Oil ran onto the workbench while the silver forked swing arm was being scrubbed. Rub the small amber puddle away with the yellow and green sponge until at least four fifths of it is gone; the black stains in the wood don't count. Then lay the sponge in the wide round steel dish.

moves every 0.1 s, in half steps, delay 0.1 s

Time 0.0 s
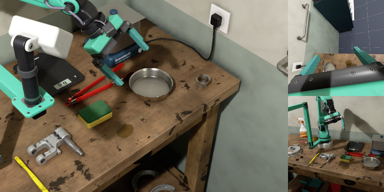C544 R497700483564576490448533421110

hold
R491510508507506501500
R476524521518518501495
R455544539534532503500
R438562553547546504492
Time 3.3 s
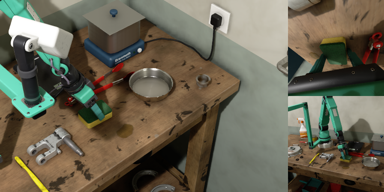C544 R466779517540591505439522576068

hold
R500500500500500500480
hold
hold
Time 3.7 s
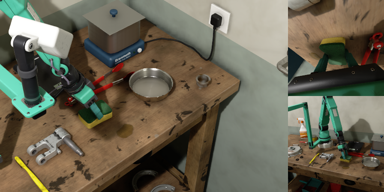C544 R466779517540591505439522576050

hold
R500496500
R500474500
R500450500
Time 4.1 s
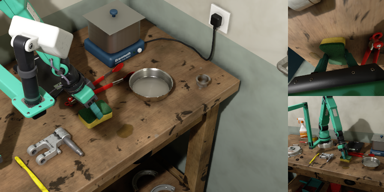C544 R466778517540591505439522576050

R501430501
R500426500
R500446500
R500470500
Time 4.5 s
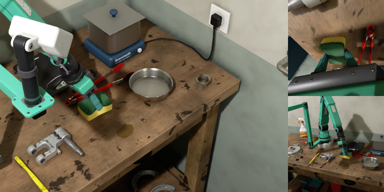C544 R466767517540591505439522576050

hold
hold
hold
R524498490500504500497
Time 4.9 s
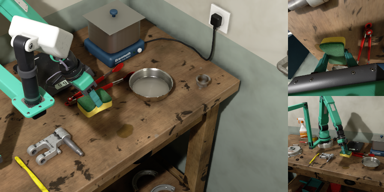C544 R466765517540591505439522576049

R551498480500508500500
R582504466500510500500
R596516461500512500500
R589540462500512500500
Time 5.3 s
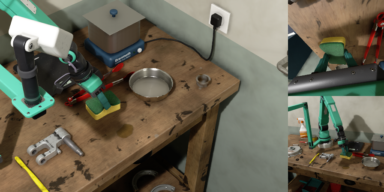C544 R475765514540591504442522579048

R571562469
R545572480
R527568485499504499500
R526546475500506500500
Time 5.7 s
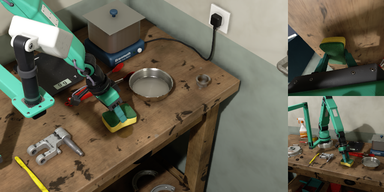C544 R486775509540592502446522581048

R531524458500510500500
R538508445500512500500
R537504446500512500500
R514502477500506500500
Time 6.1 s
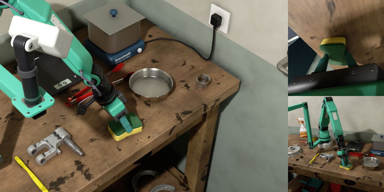C544 R491779503540592500451522584048

R489502514500496500500
R466502542500490500500
R462502549500488500500
R483502523500496500500
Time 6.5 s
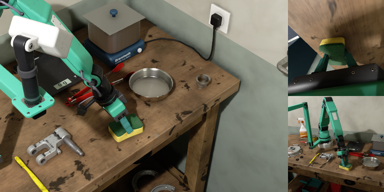C544 R490779504541591500449522583048

R510502487500504500500
R530502459500510500500
R538498448500512500500
R531478461
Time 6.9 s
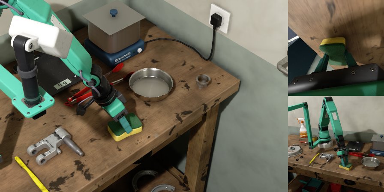C544 R491779502541591500451522584048

R518454482
R513428513500498500500
R515416538500492500500
R524428572500484500500
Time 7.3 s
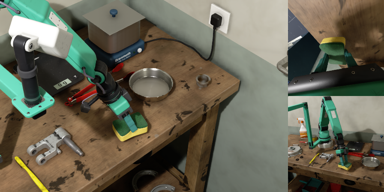C544 R495771500541591499452522585048

R529452598500478500500
R535476618500474500500
R536492625500474500500
R536500627500474500500
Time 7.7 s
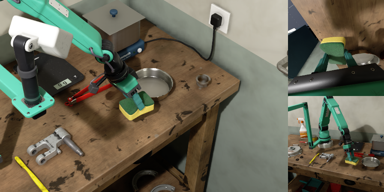C544 R500763516540591504442522579048

R538502629500476500500
R536502627500478500500
R535504623500478500500
R529502609501482499500
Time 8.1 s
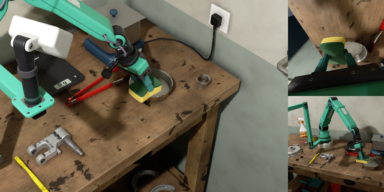C544 R506764536539592509432522570048

R522502588501486499500
R514500557
R506502528500496500500
R503500511
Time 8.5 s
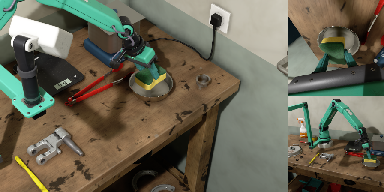C544 R510764550539591512427522565048

hold
hold
hold
R500520500
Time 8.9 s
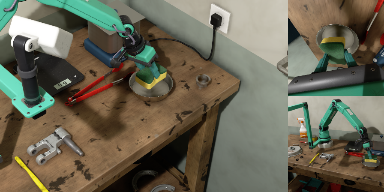C544 R510764551538591512427522564048

R501538501
R501554501
R500552500
R500542500
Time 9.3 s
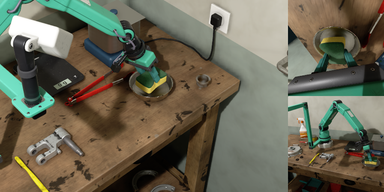C544 R511770551538591513427522564048

R500526500500500500534
hold
hold
hold
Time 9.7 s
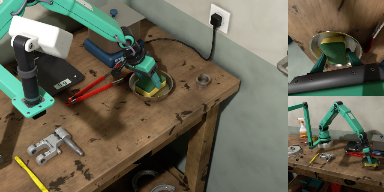C544 R511775551538591513427522564075

hold
hold
hold
hold
